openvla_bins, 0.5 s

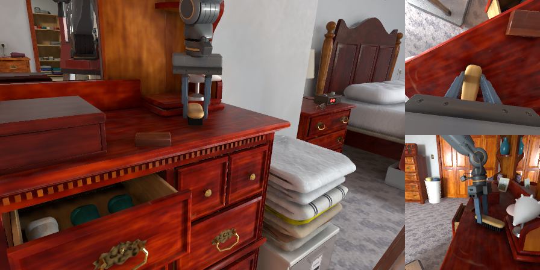R -21 -63 773, -5 89 45, -99 0 -10, 45. Camera 1055, 4 -95 -32

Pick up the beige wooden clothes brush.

82 113 82 127 140 132 60
